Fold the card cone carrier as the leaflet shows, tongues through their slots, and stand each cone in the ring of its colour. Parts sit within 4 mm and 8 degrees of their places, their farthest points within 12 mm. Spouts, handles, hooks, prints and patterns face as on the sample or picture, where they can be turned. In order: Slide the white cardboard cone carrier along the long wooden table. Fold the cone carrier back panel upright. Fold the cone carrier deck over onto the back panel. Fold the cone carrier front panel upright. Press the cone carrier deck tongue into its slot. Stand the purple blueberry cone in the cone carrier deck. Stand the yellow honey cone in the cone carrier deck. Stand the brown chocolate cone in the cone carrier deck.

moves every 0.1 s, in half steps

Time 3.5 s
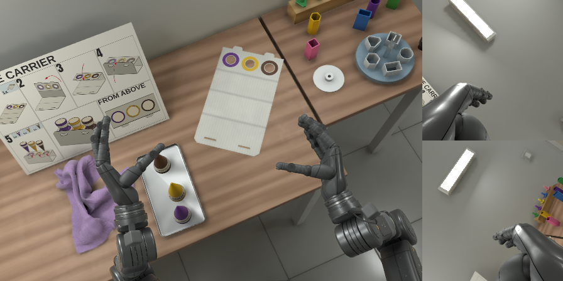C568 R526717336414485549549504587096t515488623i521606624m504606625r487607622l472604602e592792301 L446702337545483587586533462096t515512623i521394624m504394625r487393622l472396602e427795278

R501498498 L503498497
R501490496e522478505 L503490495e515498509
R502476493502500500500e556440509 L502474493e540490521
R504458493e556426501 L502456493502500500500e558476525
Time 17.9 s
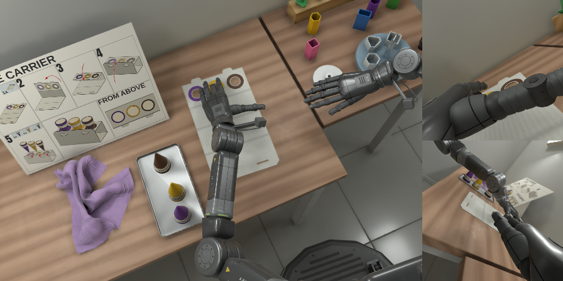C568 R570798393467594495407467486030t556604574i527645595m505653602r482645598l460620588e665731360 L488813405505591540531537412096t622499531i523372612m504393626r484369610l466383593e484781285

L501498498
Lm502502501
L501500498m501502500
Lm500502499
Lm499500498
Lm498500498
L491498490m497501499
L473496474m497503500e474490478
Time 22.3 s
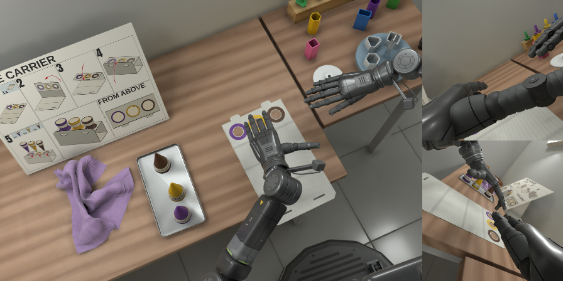C568 R570798393467594495407467486030t556604574i527645595m505653602r482645598l460620588e665731360 L521796367505591541531537413096t622499532i523372612m503395625r484369610l466383593e484791266

L504480491
hold
hold
hold
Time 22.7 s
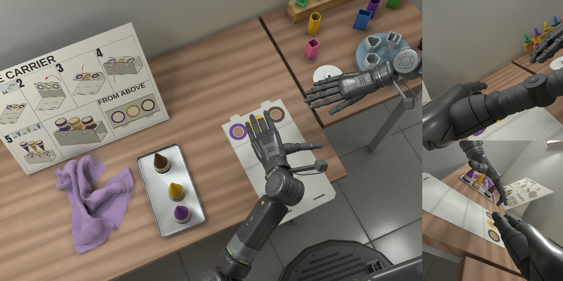C568 R570798393467594495407467486030t556604574i527645595m505653602r482645598l460620588e665731360 L522794366505591540531537412096t622499532i523372612m504394625r484369610l466383593e483790267

B496496504
B487487515
B477477526
B471471532
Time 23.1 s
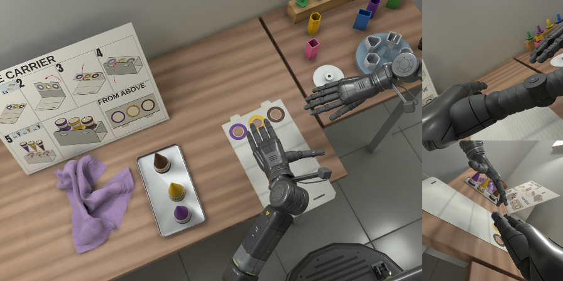C568 R570798388468594493407467481030t556604574i527645595m505653602r482645598l460620588e668731360 L524794358503591540536537414096t622499532i523372612m504394625r484369610l466383593e489790259

B472473530
B481482520
R493504504500500498500
hold
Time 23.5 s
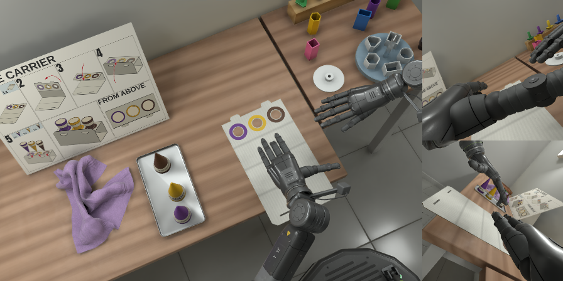C568 R575797381468594492409467476030t556604574i527645595m505653602r482645598l460620588e671731359 L529793350500591541540538416096t622499532i523372612m504394625r484369610l466383593e500790247

R487504505
hold
hold
hold
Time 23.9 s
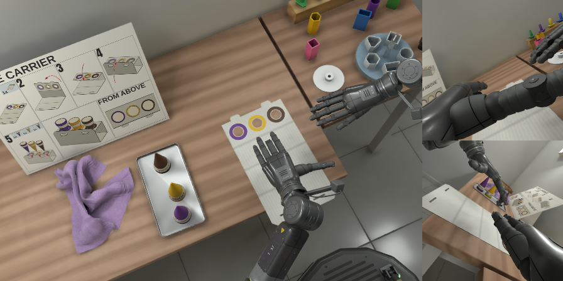C568 R573798382468595492408467476030t556604574i527645595m505653602r482645598l460620588e671730359 L528794351501591541540537416096t622499532i523372612m504394625r484369610l466383593e499790248

hold
hold
hold
hold
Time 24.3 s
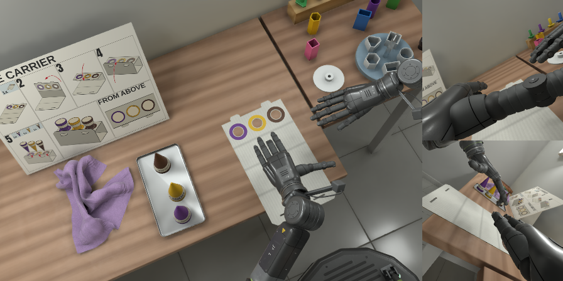C568 R573798382468595492408467476030t556604574i527645595m505653602r482645598l460620588e671731359 L528794351501591540540537416096t622499532i523372612m504394625r484369610l466383593e500790248

R497514511500502500500 L526498489495508487500t498504510i499511507m500501500r502515509l503505504
R492530525 L551502479490516476500t485513542i498532513m500507500r503532512l506517512
R489542530500504500500 L562504476488520470500t461515568i498530512m500511500r503534510l506520513
R487540530 L563504478488520468500t432508574m500505500
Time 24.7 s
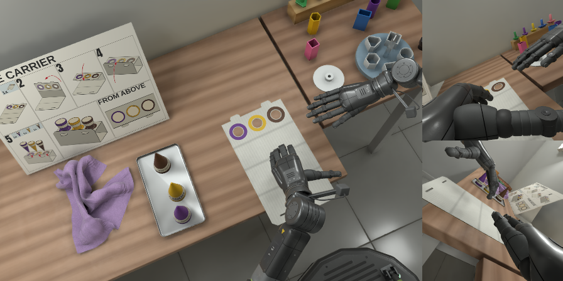C568 R571804387468595492408467478030t556604574i527645595m505653602r482645598l460620588e667735359 L538795347520592533535525410096t599513584i522401625m504402625r487401621l471400604e500791247

R487540530502504500500 L561502479488518468500t409492554i499507501m500505500r500506501l501507504
R489540530502504500500 L560506477486518470500t429492528m499500500r500502500
R489540532500504500500 L556522478489518472500t461484511i499507501m500503500
R489536530500504502500 L547536482490514476500t486500501i500501500
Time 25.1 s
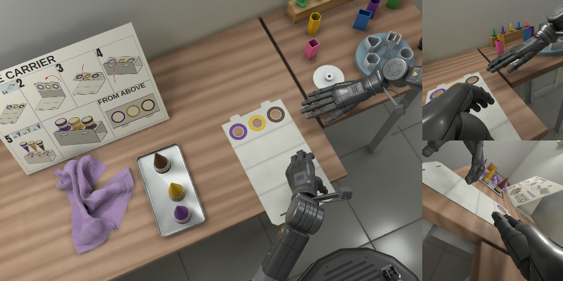C568 R568813394468595493407467481030t556604574i527645595m505653602r482645598l460620588e659743359 L551798343543588522527510404082t518503626i521408626m504404625r487405621l472404607e501792247

R492522516 L526528489494508485500t496497500i500499500l501500500
L511510495t497501498
Lt499499499
Lt499499500
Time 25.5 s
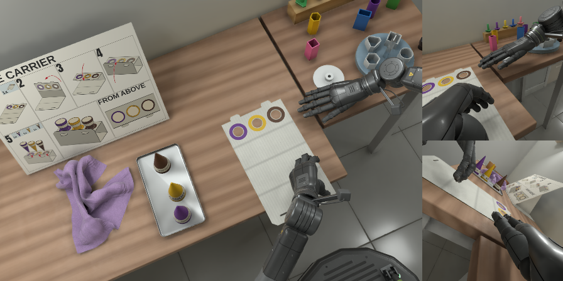C568 R568815395468594493407467481030t556604574i527645595m505653602r482645598l460620588e656746359 L553801342547586519525507404083t515503624i521405626m504405625r487405621l472404607e502794245

R502498500 Lt500490502i500506501m500503500
Li500506500m500488499r500492499l500493497
Lt500491501r500489498l499494497
Li500502500
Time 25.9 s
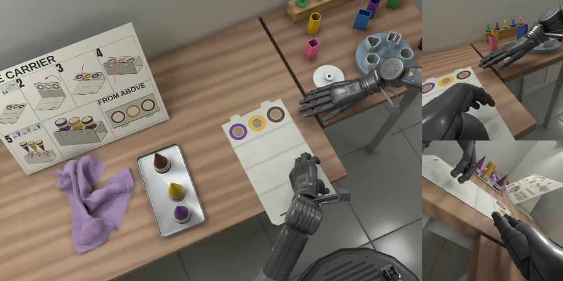C568 R568815396468594494407467481030t556604574i527645595m505653602r482645598l460620588e656746359 L553801342547586519525507404075t515493626i521411626m504395625r487397620l472400605e502794245

Lm500493500r500493499l499495497
Lr500496500l499495497
Lr500496500
Lr500496500
Lr499496500l499496498
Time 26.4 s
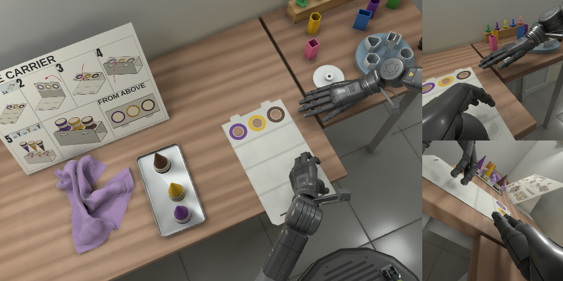C568 R568815396468594494407467481030t556604574i527645595m505653602r482645598l460620588e656746359 L553801342547586519525507404076t515492626i521412626m504390625r487389619l471397603e502794245

Lr499496499l499496498
Lr500496499l499496497
Ll499495497
hold
hold
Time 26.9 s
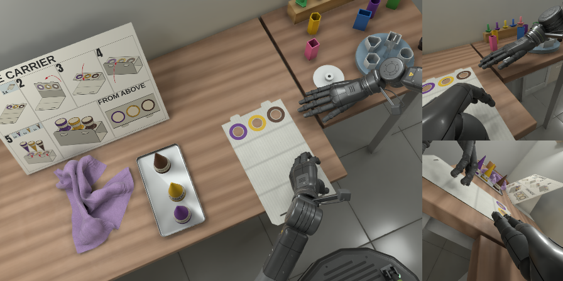C568 R568815396468594494407467481030t556604574i527645595m505653602r482645598l460620588e656746359 L553801342547586519525507404076t515492626i521412626m504390625r487384618l470392600e502794245

R500504500 L500504500t500509498i500494499m500509500r501514503l502507504
R500510500 L499508502m500515500r500520503l502512507
R500514500 L499512502t500505499i500497499m500503500l502511506
R500512500 L499510502t500492500i500503500m500501500
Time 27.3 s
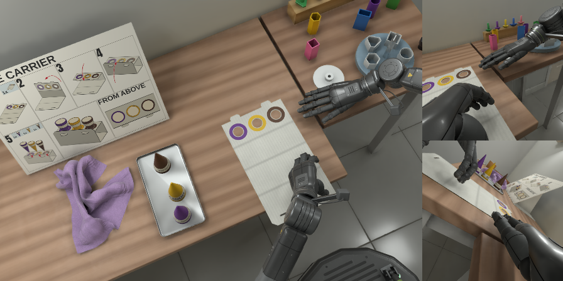C568 R568817396468594494407467481030t556604574i527645595m505653602r482645598l460620588e655748359 L553803342547586519525507404081t515500624i521406625m504401625r487402621l472402606e503794244

Lt500502500i500499500m500504500
hold
hold
hold
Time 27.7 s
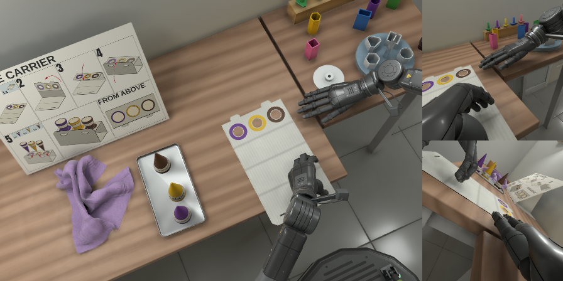C568 R567818396468594493407467481030t556604574i527645595m505653602r482645598l460620588e655748358 L553803343547586519525507404080t515501625i521406625m504405625r487404621l472404606e503794244

R502498500
R502496501
hold
R502496500
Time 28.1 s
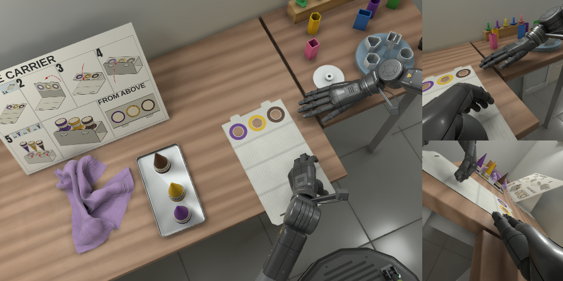C568 R568818396468594494407467481030t556604574i527645595m505653602r482645598l460620588e655748358 L553803343547586519526507404081t515501625i521406625m504405625r487404621l472404606e503794244

R501498498
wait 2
Lm500489499r500491499l499492496
Lr500489498l499493497
Lm500490499r500490498l499494497
Lm500494500r500493499l498494496
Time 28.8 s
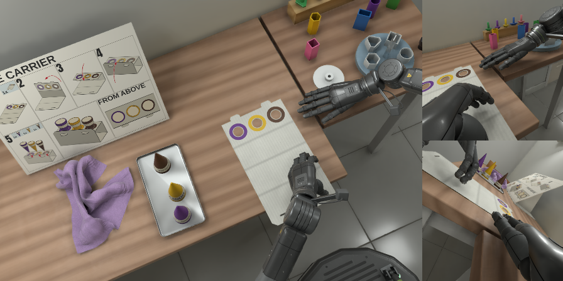C568 R568818396468594494407467481030t556604574i527645595m505653602r482645598l460620588e655748358 L553803343547586519525507404086t515501625i521406625m504395624r487394620l471397603e503794244

Lr500495500l498493496
Lm500497501r500496500
Lr500495499
Lr500495499l499497498
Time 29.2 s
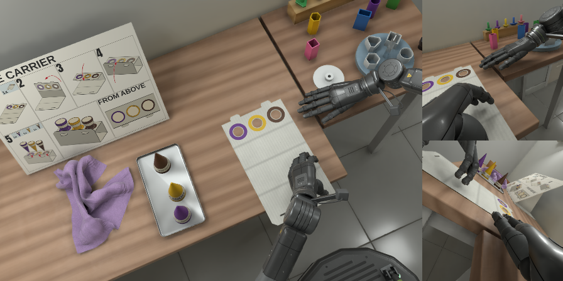C568 R568818396468594494407467481030t556604574i527645595m505653602r482645598l460620588e655748358 L553803343547586519525507404089t515502625i521406625m504390625r487388620l470392600e503794244

hold
hold
L500512498498500499500
L500524498
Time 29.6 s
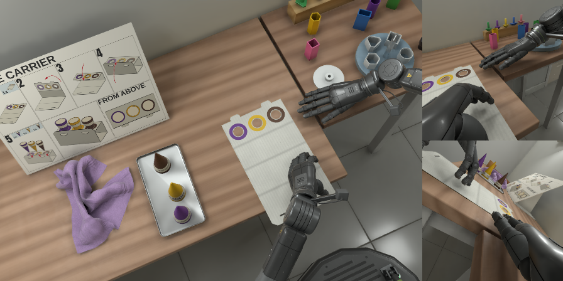C568 R568818396468594494407467481030t556604574i527645595m505653602r482645598l460620588e655748358 L553804343547586519526507404089t515502625i521406625m504390625r487384619l469390599e503794244

L500520498498498499500
hold
Lr499501500
L502502500r497502500
hold
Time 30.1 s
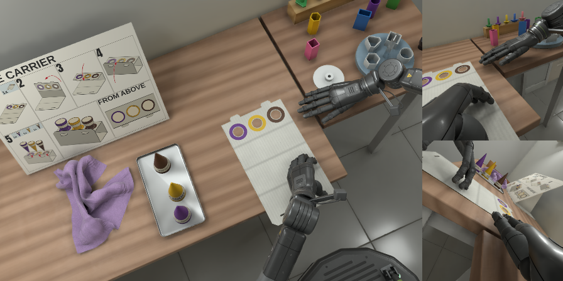C568 R568818396468594494407467481030t556604574i527645595m505653602r482645598l460620588e655748358 L553807343548586518526506404089t515502624i521406625m504390625r487384618l469390598e504795243

R500500498 L501500498507500502500t500499500m499500499r496503501
R497502497 L502498493518500508500r496503502
R495504495 L503496489528500512500r497503502
R493504496 L505494488530500513500
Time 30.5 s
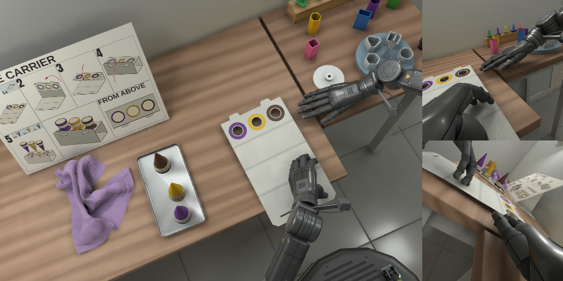C568 R567819396468594494407467481030t556604574i527645595m505653602r482645598l460620588e654749358 L553806342543585530525520405089t516502624i521406625m503390624r484386619l469390598e504796239

R493506496 L505492488532500513500
R495506495 L504492491532500511500
R485504491 L504492491527500510500m501500501r504497499
R469500485
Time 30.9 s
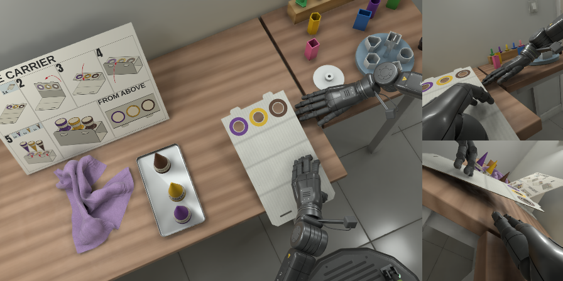C568 R564821395468594493407467481030t556604574i527645595m505653602r482645598l460620588e652750358 L553805341536581546523540411089t516502624i521406625m504390625r485386620l469390598e508798230

R458498480
R453498479
R463498484 L499500502493500496500
R482496494 L498502507479500491500
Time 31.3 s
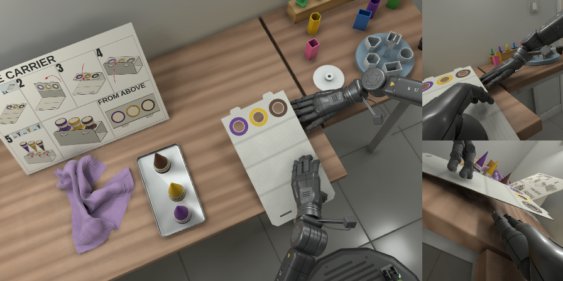C568 R556821391468594494407467481030t556604574i527645595m505653602r482645598l460620588e647750357 L553805341538582543523536410089t515502624i521406625m504390625r487384619l469390598e508798230

R496496501 L498502509468500487500
R500496502 L498504509464500486500
R500496502500498500500 L498508509466500488500
R499494502i500499501 L499516504471500491500r499501500
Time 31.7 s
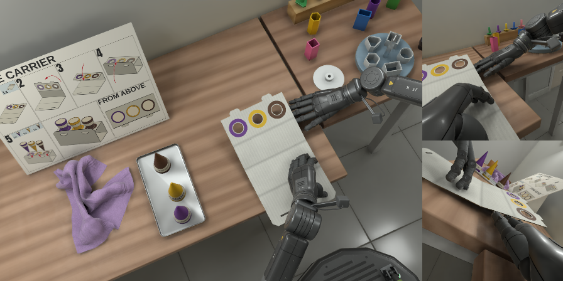C568 R556820392468595493407468481030t556604574i527644596m505653602r482645598l460620588e645750357 L553806343546586523526512404088t516501624i521406625m504390625r488383618l469390598e504796240

R498480500i500499501 L500520502480500493500r498502500e492490525
R499456496500498500500i500501499 Lr495503500e494494510
R504436491 Lm499501499r494505501
R508432482500498500500i501503496 Lm498501499r493506502
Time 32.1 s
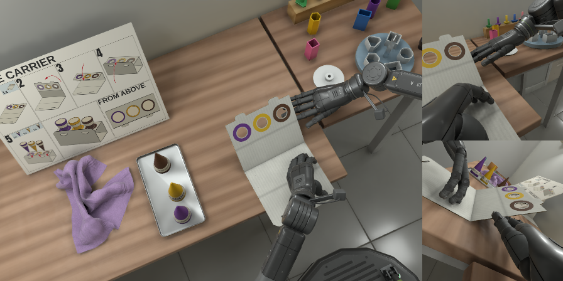C568 R556812391469595493407468480029t556604574i526643598m505653602r482645598l460621588e647745358 L552807343548586518526506404089t517502624i521406625m504390625r487384617l469390598e503794243

R514438472500496500500 Lm497501499r493507504
R516444465i502501498 Lm499500500r493505504
R520452456i502502497
R521458450499498502500 Lm502499501r502501501
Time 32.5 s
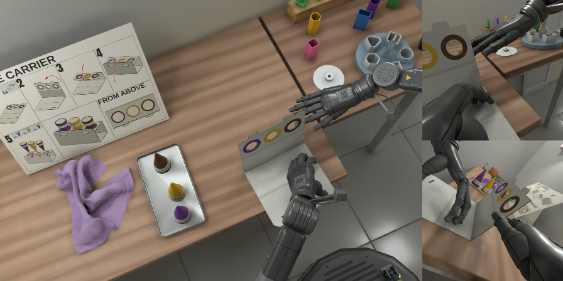C568 R559801383469595493408468478028t556604574i526641600m505653602r482645598l460621588e656735360 L553807343547586519526507404089t516502624i521406625m503391624r485384619l469390598e503794243

R524468447499496502500i502503495 Lr503501500
R525474444i502503494 Lr504500499
R514490472i502504494 Lr502500499
R490512525500500500500i502504493 Lm499500500r499501499
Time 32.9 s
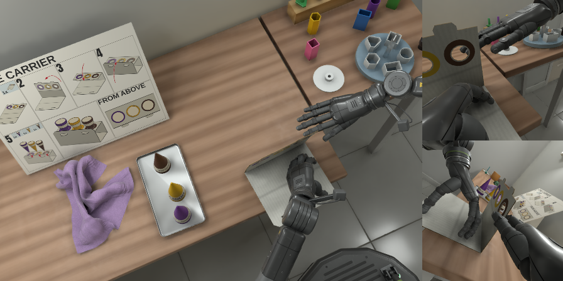C568 R563798376468595492408467477029t556604574i527643596m505653602r482645598l460621588e665730360 L552807343547586518526506404089t518501624i521406625m505389625r489384618l469390598e503794243

R473532566i501502494 Lm498501500r497502500
R472548577500502500500i501503494
R490550566i500501497 L501494498498500500500
R518536547500502500500i500500499 L500462498499500502500m499501501r497503503
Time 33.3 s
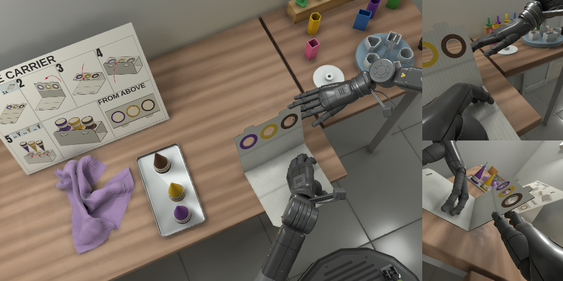C568 R559807390468595492408467478031t556604574i528646590m505653602r482645598l460621588e653740360 L552806343547586517526505404088t516501624i521406625m503390625r487385618l469390598e502794244

R539522534i499498504 L486432503502496510500r497505504
R549516523i499498505 L466420511505490519500r499500501
R547514505501500498500i499498505 L450430514505486530500m501500500r501498499
R543510481501498498500i500498504 L441438519506486533500
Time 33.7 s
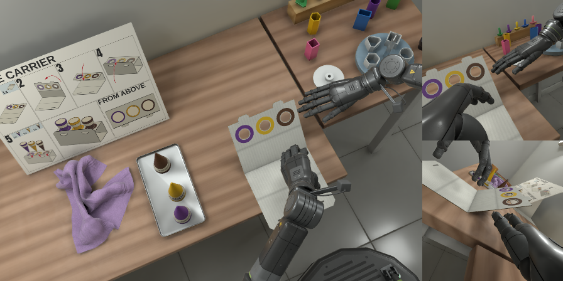C568 R568811393469595493408468478030t556604574i527644595m505653602r482645598l460621588e657743359 L544792345532592523532512406088t515501624i521406625m504391625r486386619l469390598e499789251

R536506462501494496500i500498503 L439442519507486535500
R534502453501494496500i500500501 L439442519507486535500
R532502453503494495500 L441444521508484533500
R534502453503494495500l500499500e538474497 L439446521508484533500
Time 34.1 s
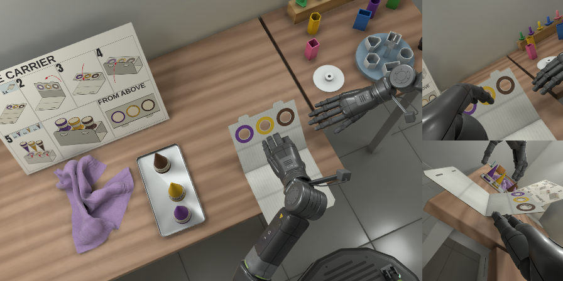C568 R575812384472596493408471474030t556604574i527644596m505653602r482645598l460621588e666740359 L530780350506595530537525411088t515501624i521406625m504391625r486385619l469390598e495782258

R533502451501492496500 L437448528506486533500
R534500453501494496500 L434452543506488532500
R534502453501494496500l499504495 L439466562505490521500
R532502453501494496500 L448482583503494512500
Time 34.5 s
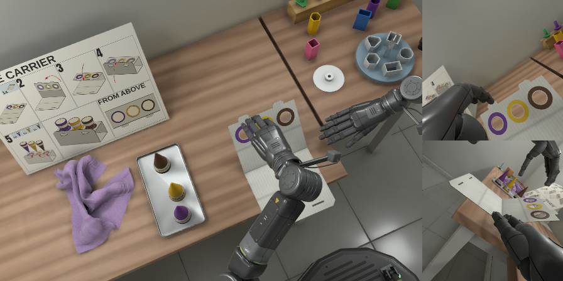C568 R582813375476597493408475469030t556604574i527644596m505653602r482645598l461619590e674735358 L516772361486594533539535415088t515501624i521406625m504391625r486385619l469390598e493775266

R523502461499494496500 L464492573
R512500481 L482496537
hold
hold
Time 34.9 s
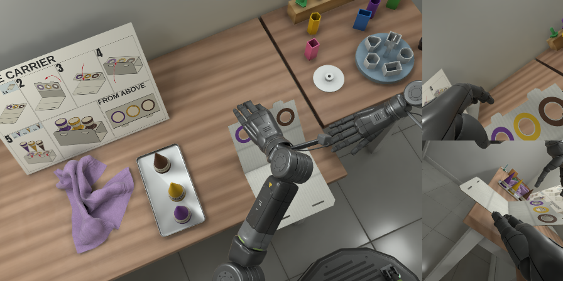C568 R584813371477597492409476468030t556604574i527644596m505653602r482645598l460620588e677734358 L512772369485593533539536415088t515501624i521406625m504391625r486385619l469390598e495773271

hold
R468504471500502500500 L495520512495502497500
R437512446500506500500 L488540526491504496500e502498508
R426520436500506500500 L483550531488506495500
